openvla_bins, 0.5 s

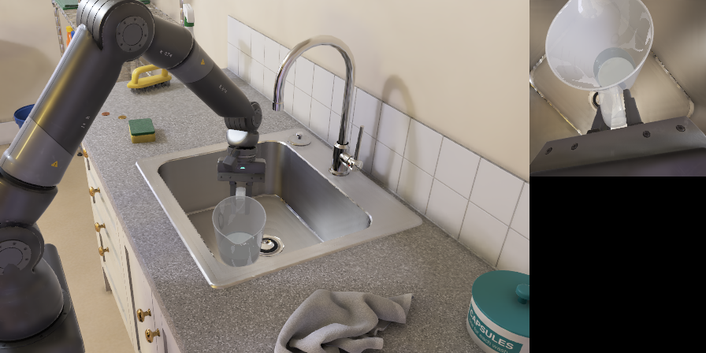R -58 77 1248, -4 97 24, -100 -4 -2, 22. Camera 830, 3 -86 -51

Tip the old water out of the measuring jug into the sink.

109 103 131 191 103 119 1
